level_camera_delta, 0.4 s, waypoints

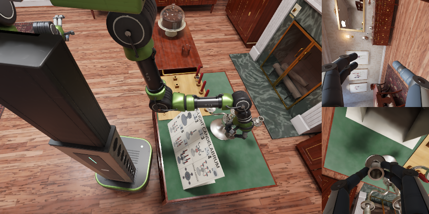R 400 798 347, 0 100 4, -64 -3 77, 24, tips 0 -21 144, 12 20 146, -12 20 146. L -559 585 925, -12 18 98, 2 98 -18, 80, tips 0 49 146, 12 -48 147, -12 -48 147. Base. Camera 1817, 2 85 53, 100 -2 0

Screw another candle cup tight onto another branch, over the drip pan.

R501499500499462497481t500522491i500482493m500482493 L500500500500500500501t500500500i500500500m500500500 B500500500
